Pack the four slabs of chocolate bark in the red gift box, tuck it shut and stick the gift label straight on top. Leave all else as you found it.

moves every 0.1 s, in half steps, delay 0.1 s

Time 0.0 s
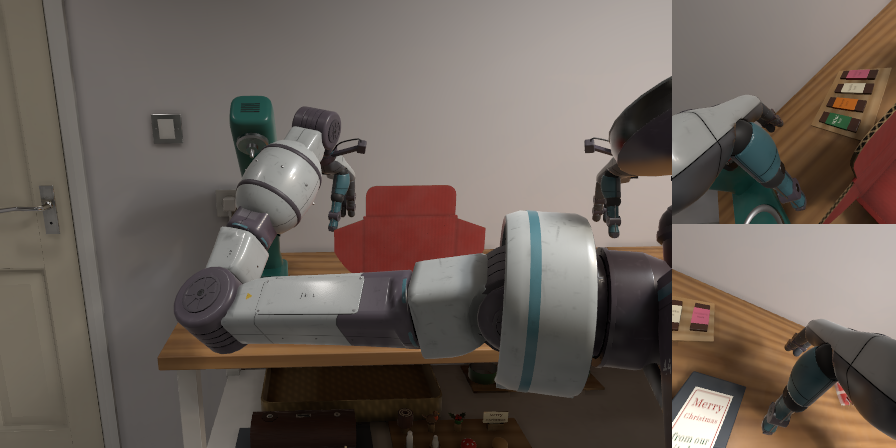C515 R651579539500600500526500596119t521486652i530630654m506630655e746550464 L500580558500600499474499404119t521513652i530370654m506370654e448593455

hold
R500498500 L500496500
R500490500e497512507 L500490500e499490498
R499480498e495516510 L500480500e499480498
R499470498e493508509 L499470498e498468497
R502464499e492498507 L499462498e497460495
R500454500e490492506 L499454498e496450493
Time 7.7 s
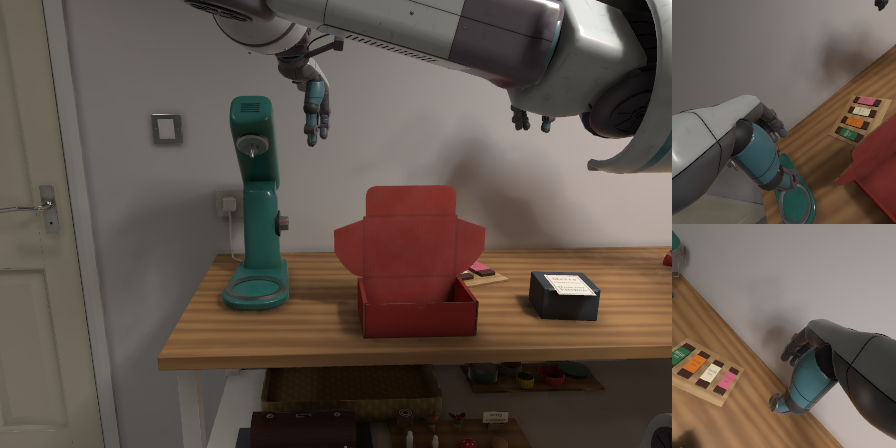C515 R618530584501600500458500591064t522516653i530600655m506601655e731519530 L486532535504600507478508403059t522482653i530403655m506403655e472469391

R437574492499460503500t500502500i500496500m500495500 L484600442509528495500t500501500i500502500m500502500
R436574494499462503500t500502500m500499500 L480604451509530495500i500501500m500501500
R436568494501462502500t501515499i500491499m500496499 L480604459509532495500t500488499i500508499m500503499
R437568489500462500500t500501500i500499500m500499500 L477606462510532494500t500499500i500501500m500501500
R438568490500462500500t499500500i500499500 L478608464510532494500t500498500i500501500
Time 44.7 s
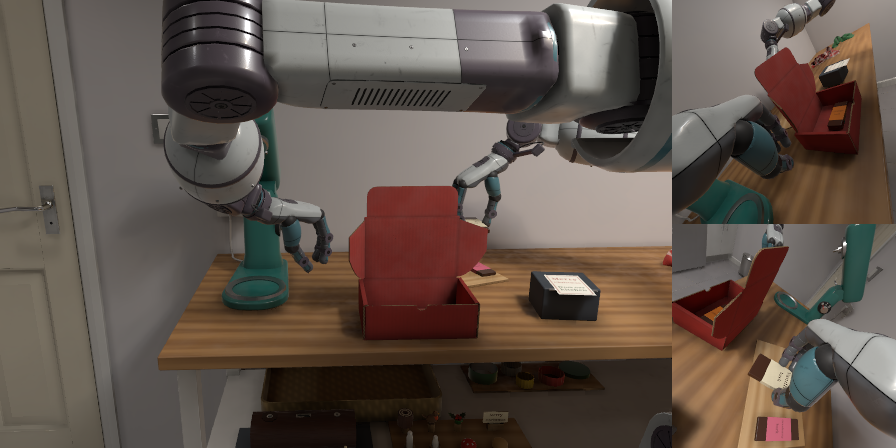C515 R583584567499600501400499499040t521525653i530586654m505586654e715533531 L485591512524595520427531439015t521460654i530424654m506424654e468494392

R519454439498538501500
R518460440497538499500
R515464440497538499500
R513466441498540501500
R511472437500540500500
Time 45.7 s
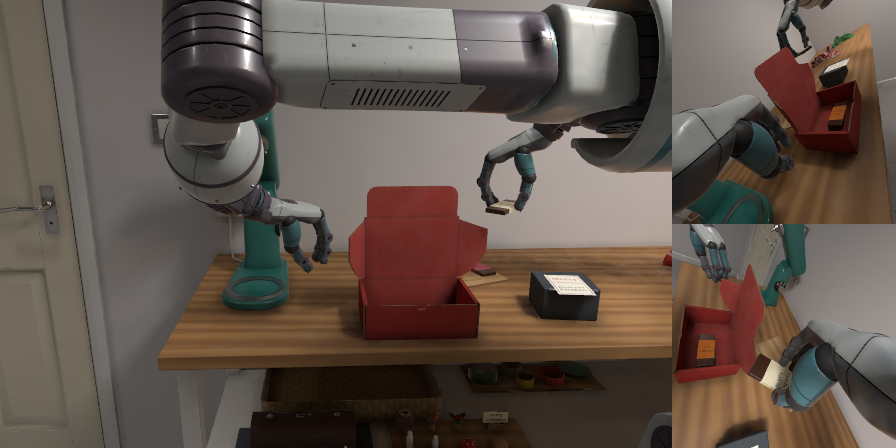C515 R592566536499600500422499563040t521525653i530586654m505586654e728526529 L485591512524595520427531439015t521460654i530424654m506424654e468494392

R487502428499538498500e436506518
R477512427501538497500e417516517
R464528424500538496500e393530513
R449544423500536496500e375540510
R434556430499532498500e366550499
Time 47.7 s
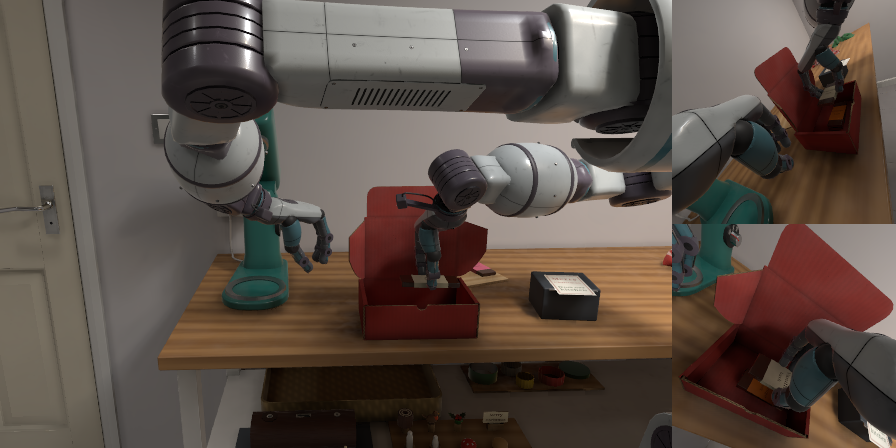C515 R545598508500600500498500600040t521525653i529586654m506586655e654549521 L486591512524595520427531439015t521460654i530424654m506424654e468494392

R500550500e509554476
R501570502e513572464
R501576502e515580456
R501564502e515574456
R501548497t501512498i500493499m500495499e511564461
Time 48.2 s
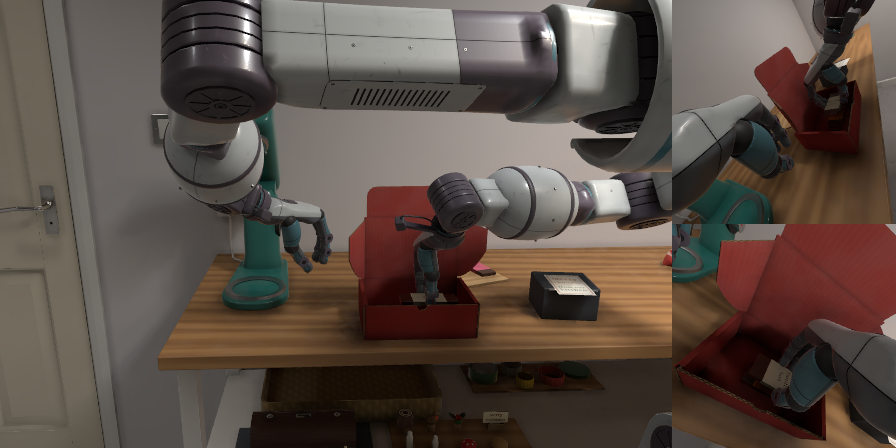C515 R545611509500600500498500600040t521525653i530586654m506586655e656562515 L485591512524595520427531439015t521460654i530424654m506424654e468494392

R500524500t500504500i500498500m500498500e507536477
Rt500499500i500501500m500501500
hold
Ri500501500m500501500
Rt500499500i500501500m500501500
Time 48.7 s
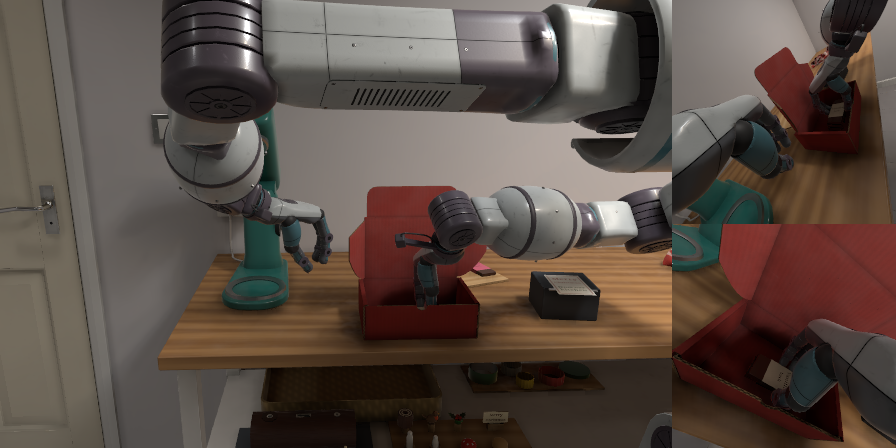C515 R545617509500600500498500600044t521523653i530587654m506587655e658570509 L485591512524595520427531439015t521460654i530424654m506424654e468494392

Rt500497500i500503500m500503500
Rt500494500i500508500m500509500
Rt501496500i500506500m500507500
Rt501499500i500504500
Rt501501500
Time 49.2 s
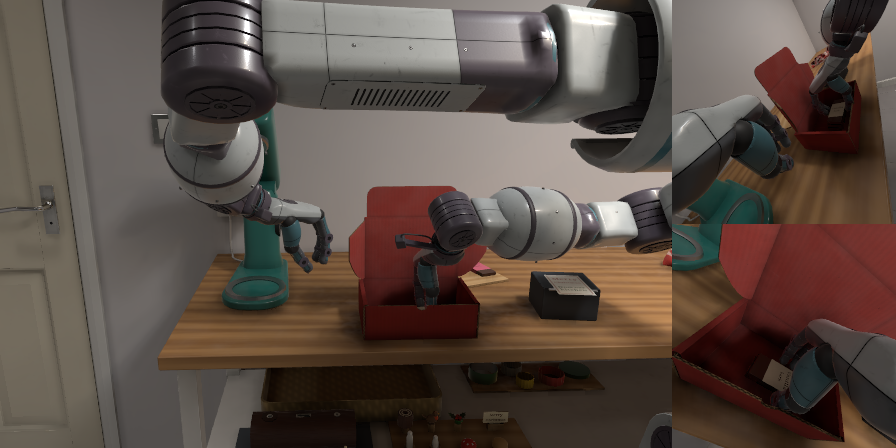C515 R545617509500600500498500600055t521519653i530594655m506595655e658570509 L485591512524595520427531439015t521460654i530424654m506424654e468494392

hold
hold
R500476500t500501500
R500448500
R501418497e486472515
R505406492e486466520
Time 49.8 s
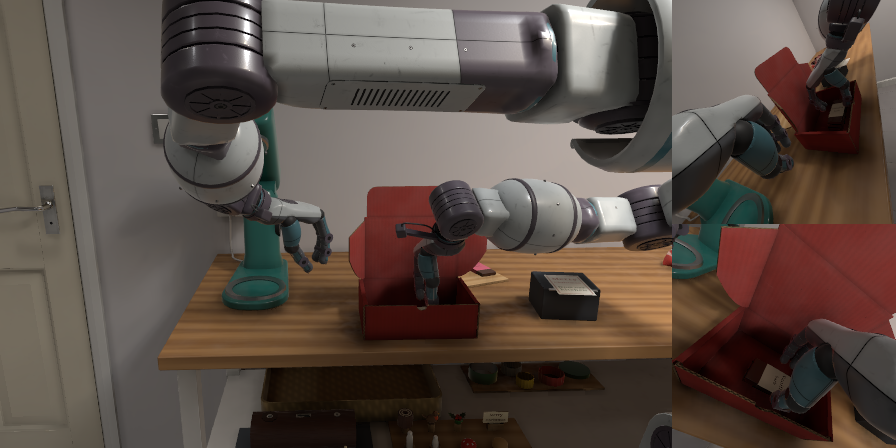C515 R545610509500600500498500600054t521520653i530595655m506595655e657569510 L485591512524595520427531439015t521460654i530424654m506424654e468494392

R526404489500492500500e510458532
R553414484499484498500e543440551
R585434482499476498500e576442557
R599448482499470498500e599450552
R605454493499466498500e615426559
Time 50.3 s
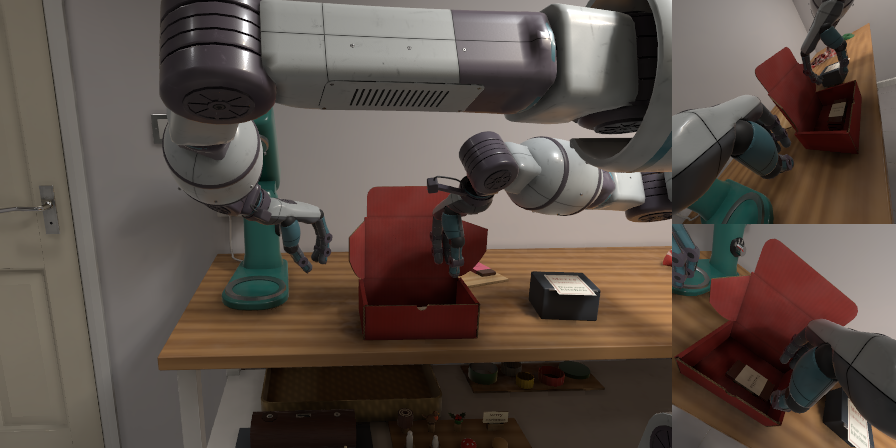C515 R560588504499600500482500598054t521521653i530595655m506595655e669555522 L485591512524595520427531439015t521460654i530424654m506424654e468494392

R599446510499466498500e620380568
R590440532499468498500e626380555
R578438551497468499500e629412532
R565440568496468498500e628438514
R554446577497466499500e620450502
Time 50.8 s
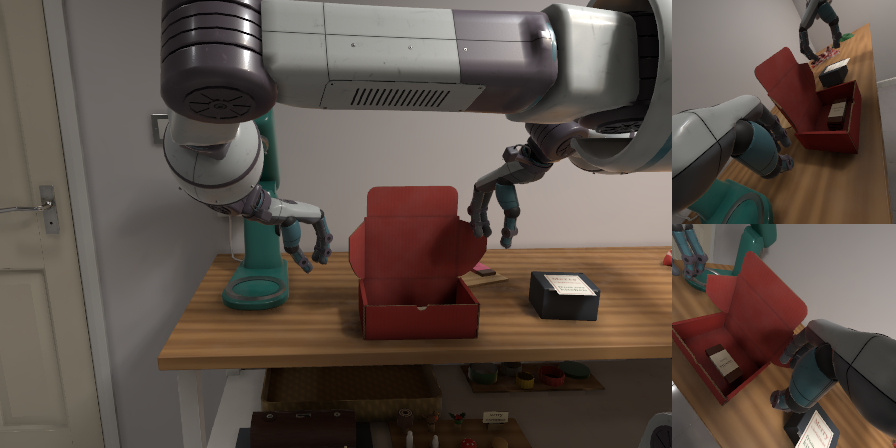C515 R580575511500600501457499590054t521521653i530595655m506595655e694534533 L485591512524595520427531439015t521460654i530424654m506424654e468494392

R537458581498462501500e604474491
R521476578498460501500
R508490575498460501500
R498498571498462501500
R492508568498462501500
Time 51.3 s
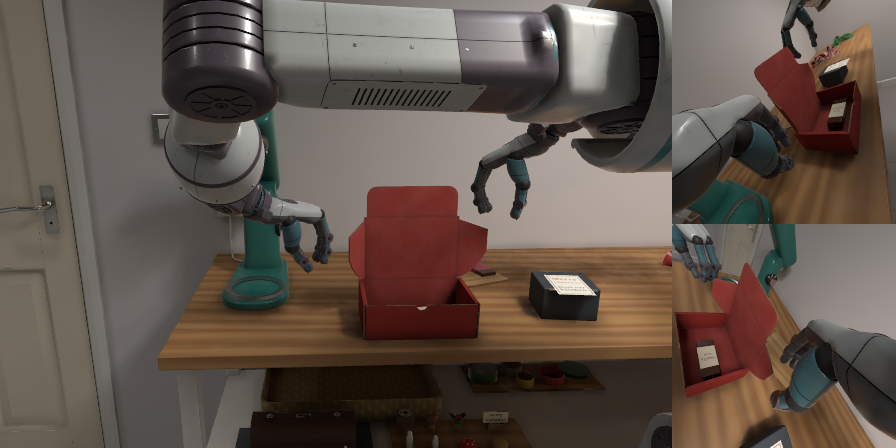C515 R586568530500600500430500571054t521521653i530595655m506595655e718526532 L485591512524595520427531439015t521460654i530424654m506424654e468494392

R488512566499460503500
R488516566499460503500
R490520565499460503500e509492499
R494526564501460502500
R498530562501462502500i500501500
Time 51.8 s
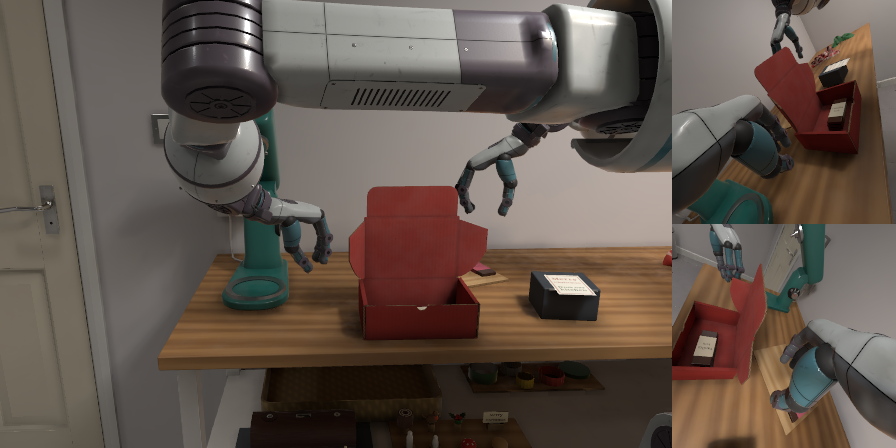C515 R583572548500600500408500539054t521521653i530595655m506595655e722524532 L485591512524595520427531439015t521460654i530424654m506424654e468494392

R501536560499462503500
R506540560498462501500
R511544557500460500500
R512548556501460502500
R515554556501460502500
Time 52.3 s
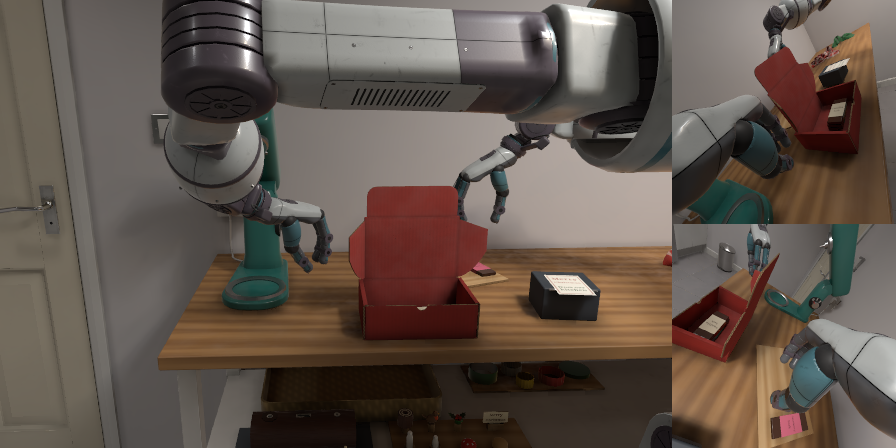C515 R584581561500600500400500508054t521521653i530596655m506595655e720527532 L485591512524595520427531439015t521460654i530424654m506424654e468494392

R518556561500462500500
R523560570500462500500
R525562581500464500500e450528502
R528562586500472500500e444520504
R524552583502480499500e442512505
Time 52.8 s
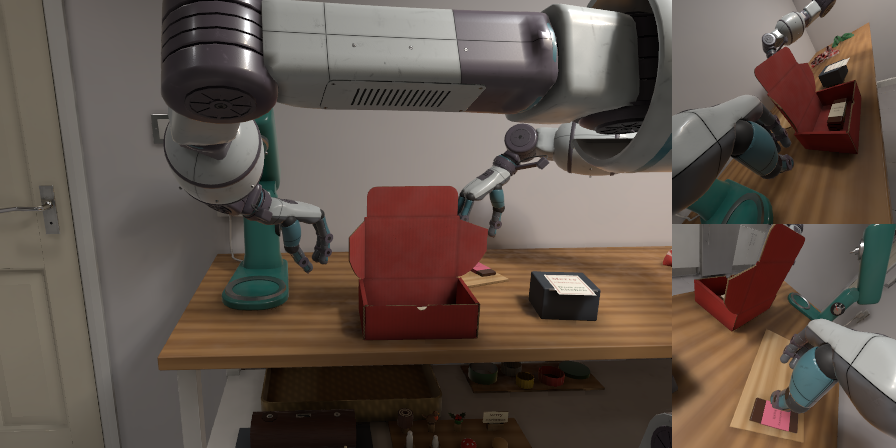C515 R589596579499600499403498475054t521521653i530596655m506595655e711536531 L485591512524595520427531439015t521460654i530424654m506424654e468494392

R521538567502488499500
R515526545502492499500
R507512524
R502502508
R501500502
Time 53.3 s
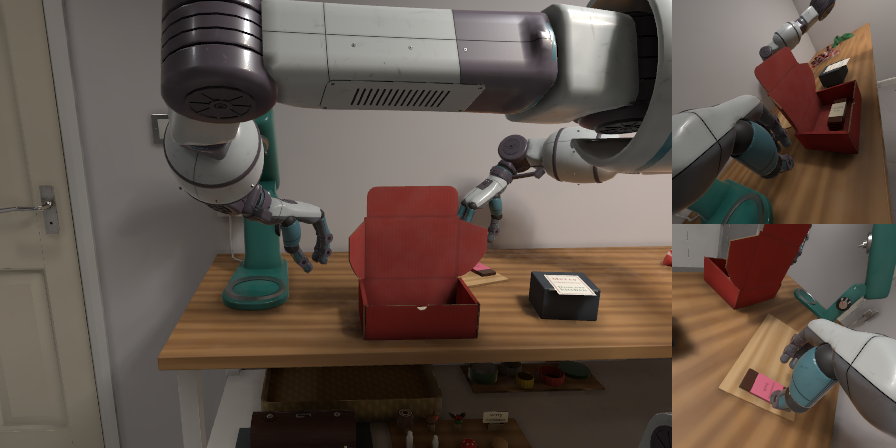C515 R593604592499600499406498467054t521521653i530596655m506595655e701538532 L485591512524595520427531439015t521460654i530424654m506424654e468494392

hold
R500504500
R500520500
R501538502
R501556502
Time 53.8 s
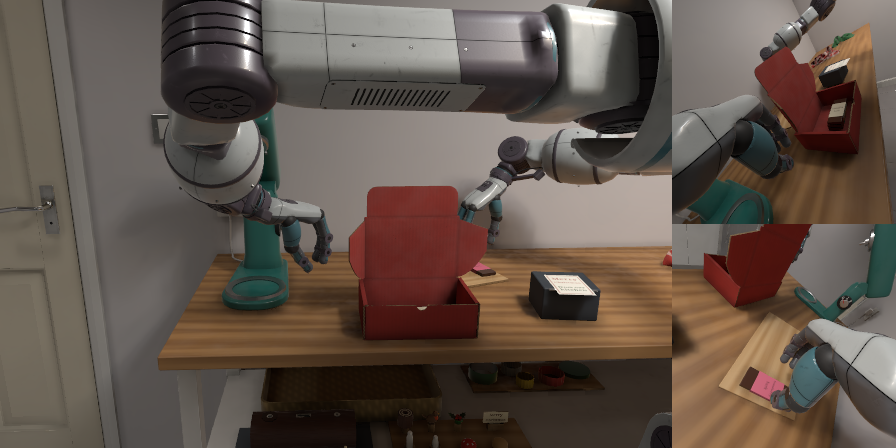C515 R594606592499600499406499467054t521521653i530596655m506595655e700539531 L485591512524595520427531439015t521460654i530424654m506424654e468494392

R501562502e486524492
R500558500500498500500
R500544500
R500536500
R502532499
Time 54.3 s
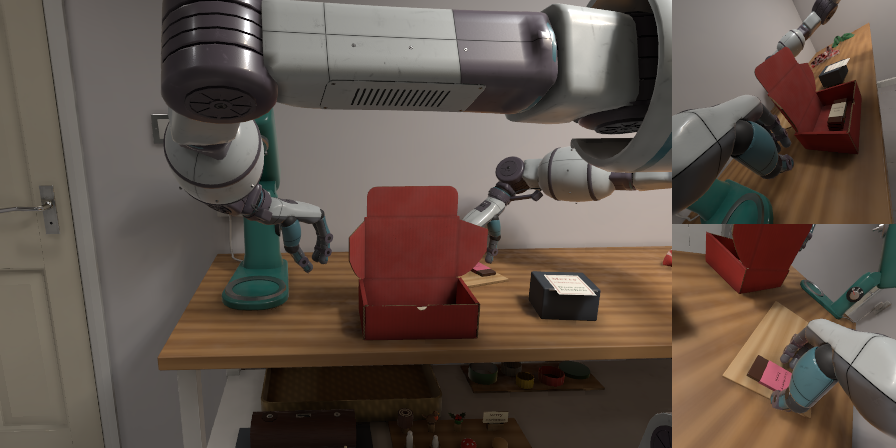C515 R594620592499600499406499466054t521521653i530596655m506595655e696545529 L485591512524595520427531439015t521460654i530424654m506424654e468494392

R501518502
Rm500501500
R500510500
Rt500502500i500499500m500498500
Rt500505500i500495500m500495500
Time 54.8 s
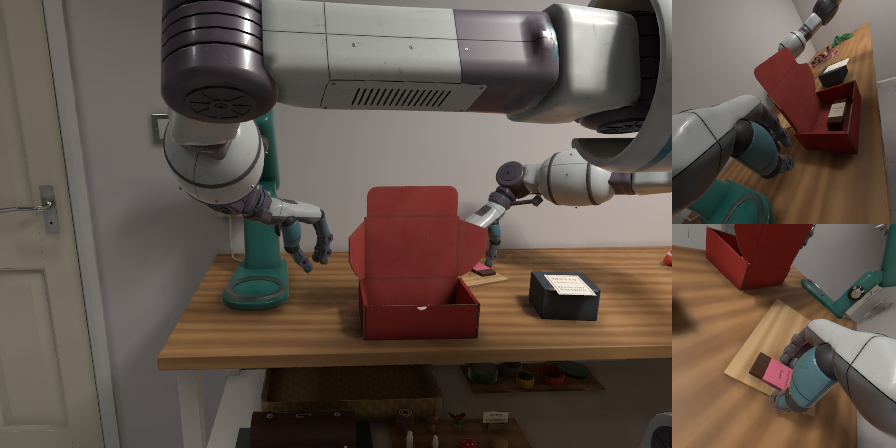C515 R594622592498600499406498466054t521521653i530595654m506595654e695547529 L485591512524595520427531439015t521460654i530424654m506424654e468494392

Ri500492500
Rt500505500i500491500m500495500
Rt500499500i500495500m500495500
Ri500495500m500495500
Ri500494500
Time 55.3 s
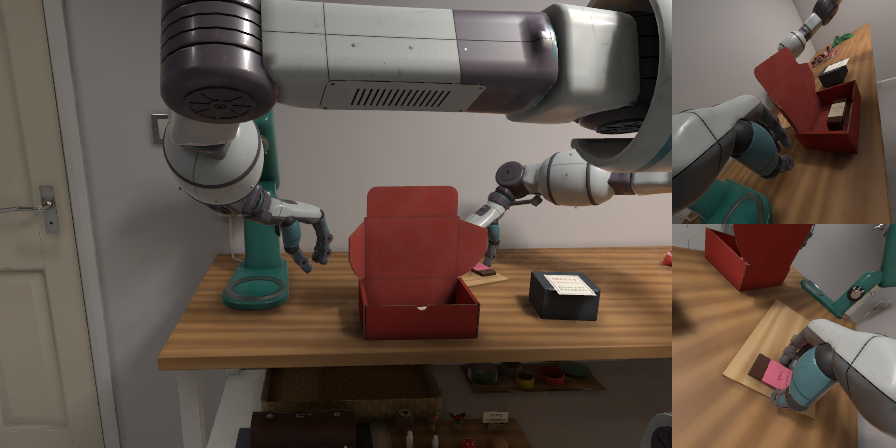C515 R593622592498600499406497466047t521523654i530592655m506588654e695547529 L485591512524595520427531439015t521460654i530424654m506424654e468494392

R505510501502500496500t500501500m500501500
Rt500501500m500501500
Rt500504499i500496499m500499499
Rt500510498i500492498m500495499
Rt501516497i500488497m500493498
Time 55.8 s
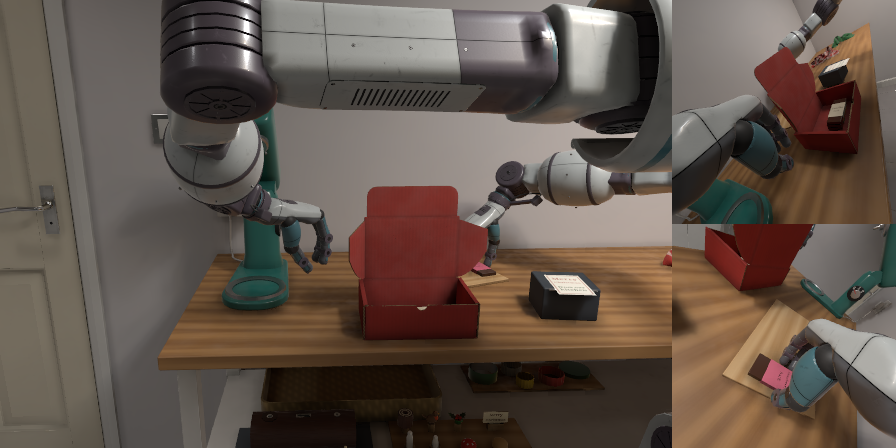C515 R593622592498600499406498466046t522523653i530592655m506588654e695547529 L485591512524595520427531439015t521460654i530424654m506424654e468494392

Rt501517497i500487498
Ri500491499
Rt501516497m500494499
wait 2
R500508500
R500504500
R500498500
R502490499
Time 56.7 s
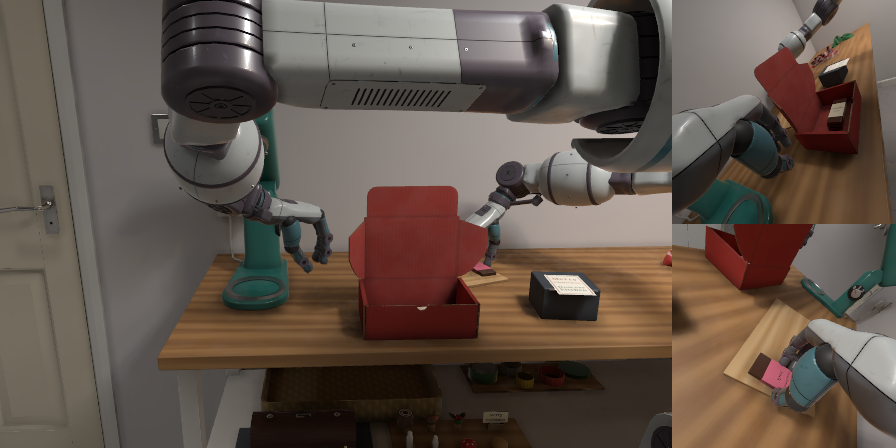C515 R594622592498600499406498466041t522525653i530587654m505586654e695547529 L485591512524595520427531439015t521460654i530424654m506424654e468494392

R500470500
R500444500e518470510
R500416493500504500500e532458514
R498400480500510500500e547454512
R493398462500520500500e564458506
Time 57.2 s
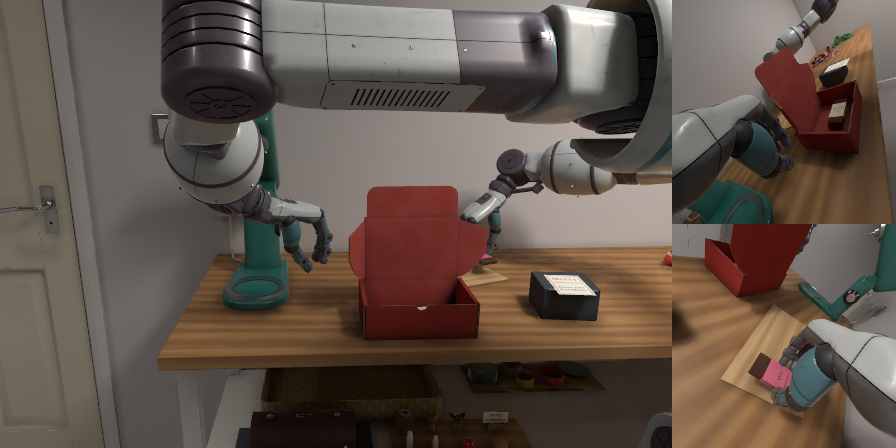C515 R594609591499600500405499468041t522526653i530587654m505586655e703539531 L485591512524595520427531439015t521460654i530424654m506424654e468494391

R491408442498528501500e575462501
R491424426498536501500t500515497m501493497e578466497
R489432420498538501500e572464496
R488438418498540501500e562462495
R489442420498540501500e552460497
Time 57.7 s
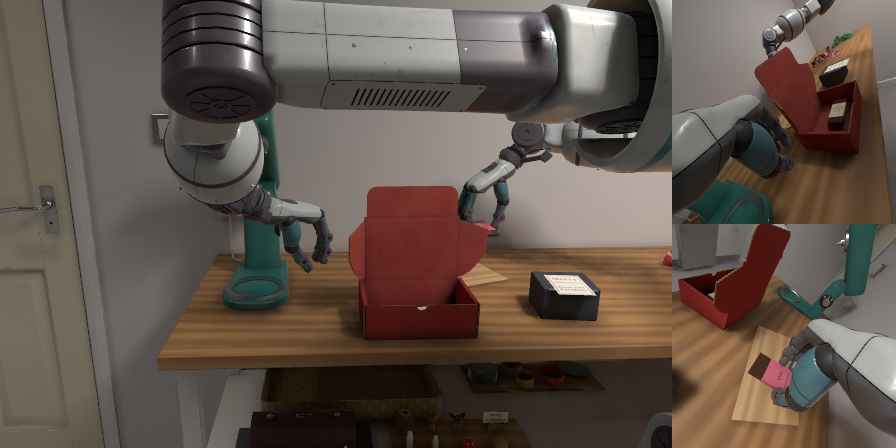C515 R592589577500600501400500492040t522526653i530587654m506586654e718531531 L485591512524595520427531439015t521460654i530424654m506424654e468494392

R490444422498540501500
R491446424498540501500
R496454423498540501500
R500458426498540501500
R502466426498540501500
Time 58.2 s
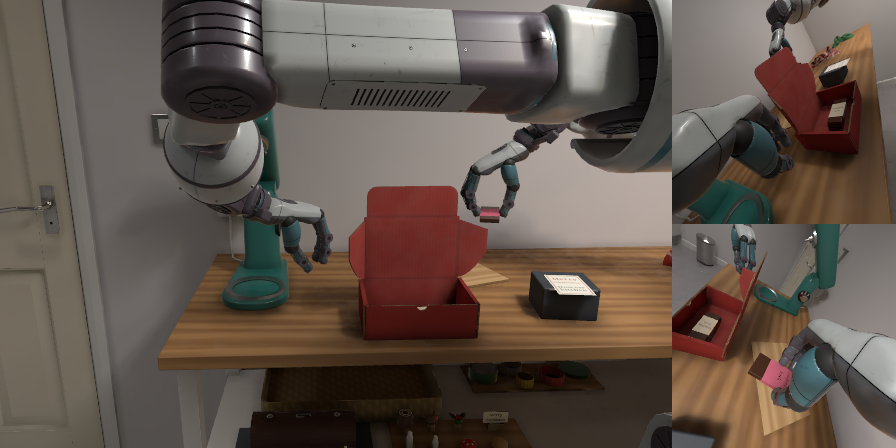C515 R590575557500600501404500528040t522526653i530587654m506586654e728521530 L485591512524595520427531439015t521460654i530424654m506424654e468494392

R503470428498540501500
R507472430499540498500
R507476430499540498500e487492506
R504482430499540498500e476494507
R501488427499540498500e464500510
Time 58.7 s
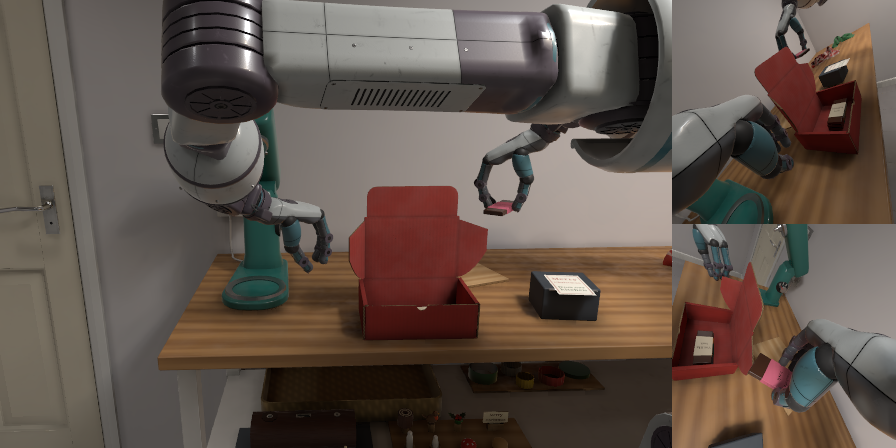C515 R591567539499600500420499560040t522526653i530587654m506586654e729520530 L485591512524595520427531439015t521460654i530424654m506424654e468494392

R495496426499540498500e445508514
R486506422499540498500e425514519
R469522418499540498500e397526520
R452536417500538496500e374538515
R436552422500534496500e357548507
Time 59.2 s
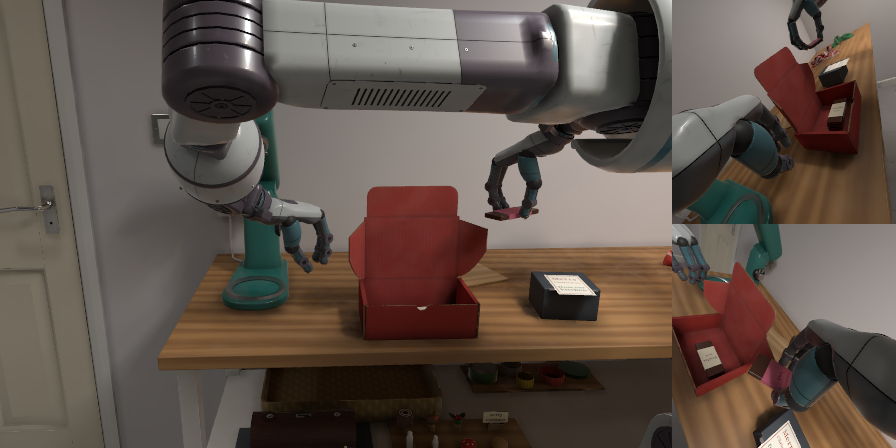C515 R589566520498600500447499584040t522526653i530587654m506586654e715523534 L486591512524595520427531439015t521460654i530424654m506424654e468494392

R425562433500532496500e355552496
R415570448501530497500e359556487
R409570466501530497500e364536484
R406572487499528498500e375530479
R404568504500528500500e387532472
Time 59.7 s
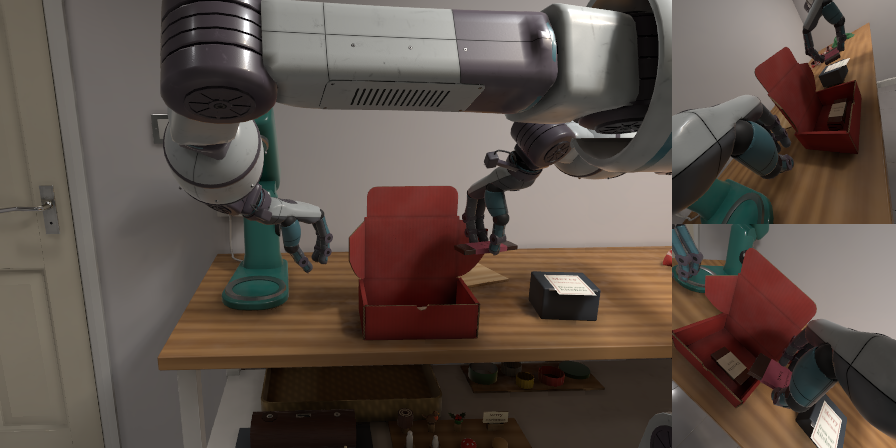C515 R570581504500600500473500596040t522526653i530587654m506586654e680536532 L485591512524595520427531439015t521460654i530424654m506424654e468494392

R406564515500526500500e399536468
R414558517500524500500e412548459
R432548515500518500500e432546461
R452534510501512502500
R475516506503506501500
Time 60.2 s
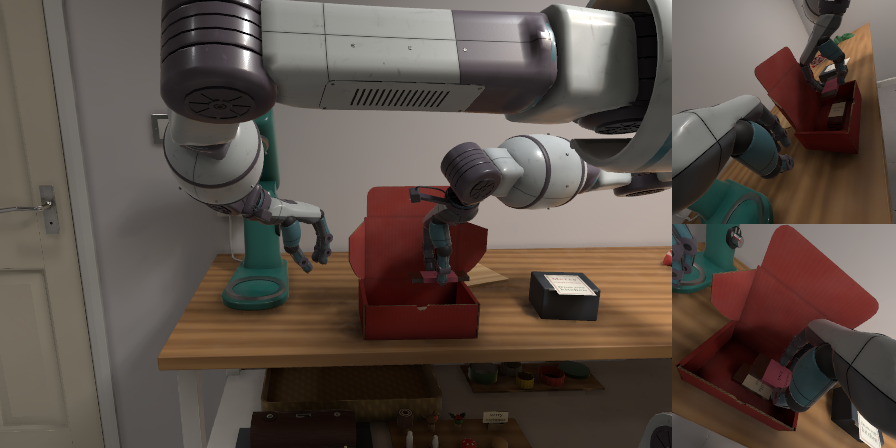C515 R548597507501600499495501600040t522526653i530587654m506586654e656546524 L485591512524595520427531439015t521460654i530424654m506424654e468494392

hold
R500502500
hold
hold
hold
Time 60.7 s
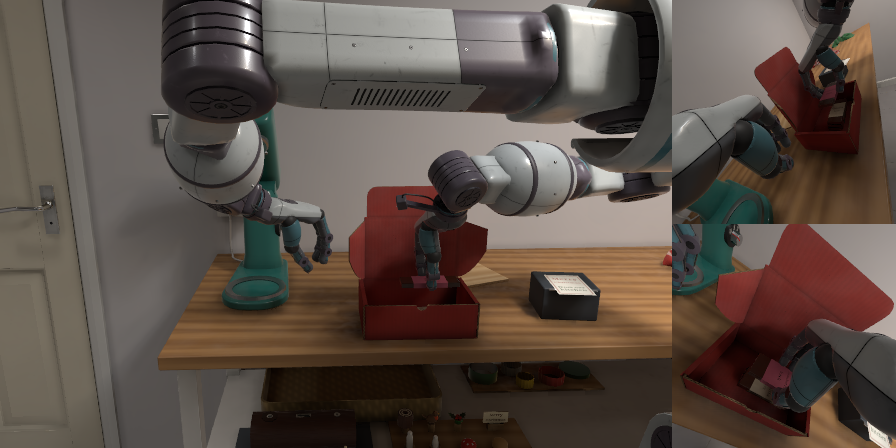C515 R545599508500600500498500600040t522526653i530587654m506586654e653547522 L485591512524595520427531439015t521460654i530424654m506424654e468494392

R501520502e504528488
R500542504e511558475
R502562503e514582461
R501562502e515586456
R503554501e514574457
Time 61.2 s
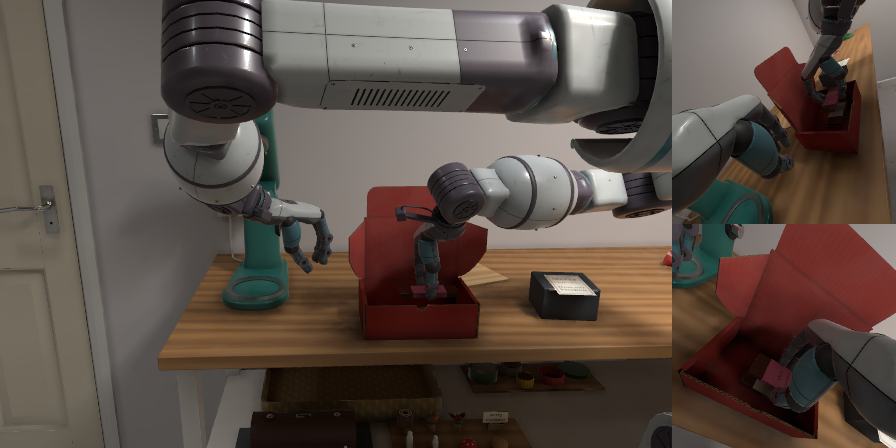C515 R545606508500600499498501600040t522526653i530587654m506586654e655557518 L485591512524595520427531439015t521460654i530424654m506424654e468494392

R500540500t500512498i500495499m500495499e510548470
R500520500t500504500i500498500m500498500e504518488
Rt500499500i500501500m500501500
hold
R500502500i500501500m500501500
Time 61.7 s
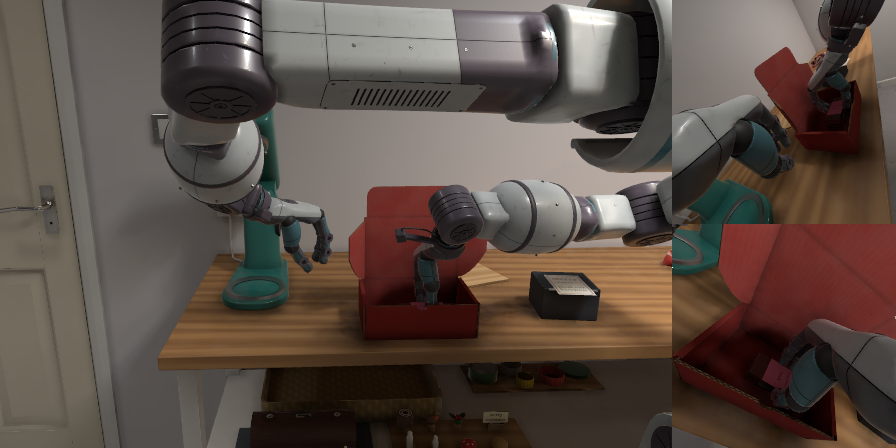C515 R545614508500600500498500600042t522524653i530588655m506587654e657567512 L485591512524595520427531439015t521460654i530424654m506424654e468494392

Rt500499500i500501500m500501500
Rt500498500i500503500m500503500
Rt500495500i500506500m500508500
Rm500506500
Rt500498500m500504500
Rt500501500
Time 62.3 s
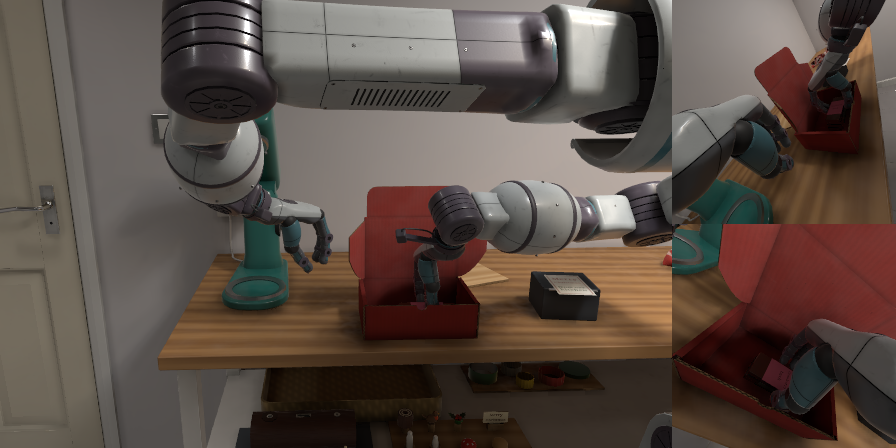C515 R545614508500600500498500600053t522520653i530594655m506594654e657567512 L485591512524595520427531439015t521460654i530424654m506424654e468494392

hold
hold
R500480500
R500458500
R499432498
R504418495e489470516
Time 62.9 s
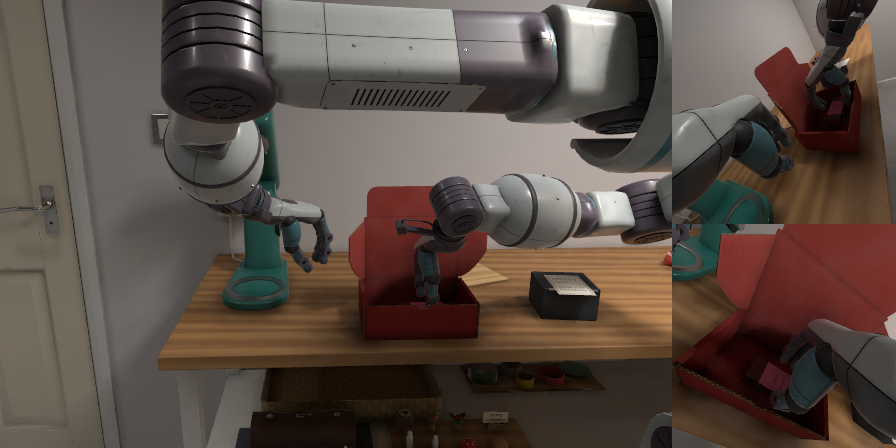C515 R545609508500600500498500600053t522521653i530595655m506595654e657566512 L485591512524595520427531439015t521460654i530424654m506424654e468494392

R521412492e502466522
R542420489e518442541
R562440486e534420557
R571456485e541410560
R560472487e537432543
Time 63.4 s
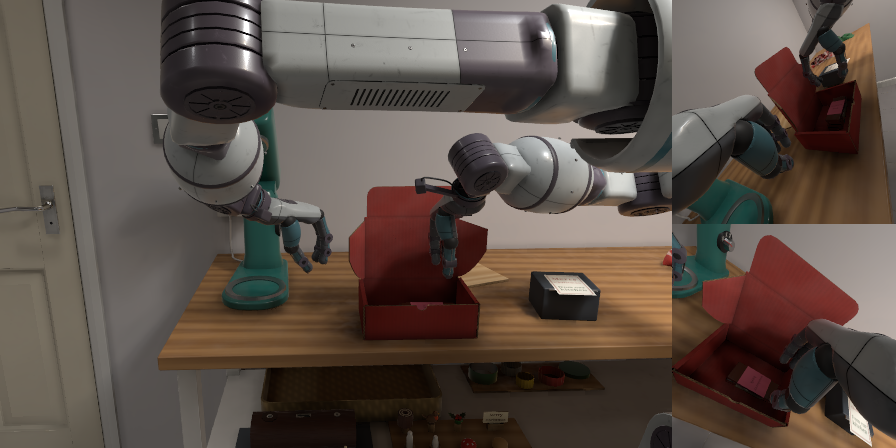C515 R554590506499600501498499600053t522521653i530595655m506595654e659554521 L485591512524595520427531439015t521460654i530424654m506424654e468494392

R541482491e525454527
R520492495e513476513
hold
R500500500499502498500
hold
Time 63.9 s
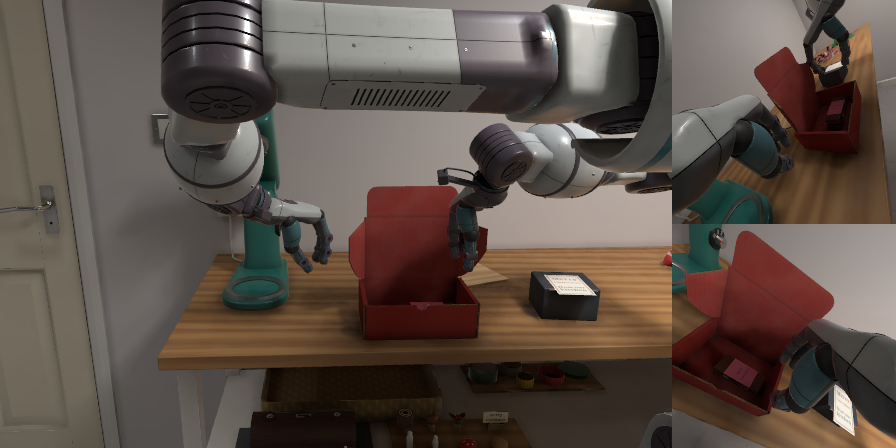C515 R562587504500600500498500600053t522521653i530595655m506595654e665544527 L485591512524595520427531439015t521460654i530424654m506424654e468494392

hold
hold
R501500502 L501500502
R502500503 L502500503 B499501500
R504500507 L503500505 B498502500
